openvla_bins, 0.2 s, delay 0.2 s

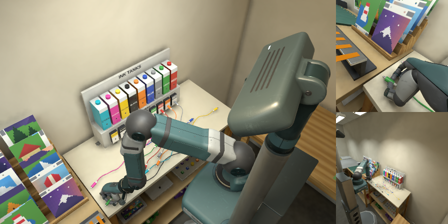R -269 412 1246, -19 84 52, -87 -39 31, 1, tips 19 35 107, 18 57 107, 6 45 62. Base. Camera 1197, 1 -68 -74

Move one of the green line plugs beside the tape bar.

128 128 128 128 128 128 31 128 122 128 127 135 128 128 127 130 128 128 128
